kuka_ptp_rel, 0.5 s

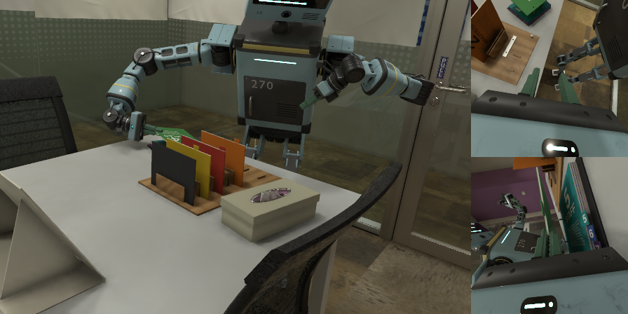R joints 81 77 -101 74 -2 89 -51, 357 -413 81, 0 99 -12, 10 -12 -99, 3. L joints 94 64 -59 128 -59 73 -49, 349 155 262, -23 -67 -71, -94 33 -1, 39. Torso joints 406. Base. Camera 1844 225 576, -92 -20 -34, -23 97 7

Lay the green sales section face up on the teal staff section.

R: PTP_REL {A1 -1.36, A2 -1.13, A3 0.11, A4 -1.25, A5 -1.02, A6 -1.60, A7 -3.10}
R: GRIP(0.2)
L: PTP_REL {A1 0.02, A2 -0.08, A3 -0.02, A4 -0.08, A5 -0.02, A6 0.03, A7 0.02}
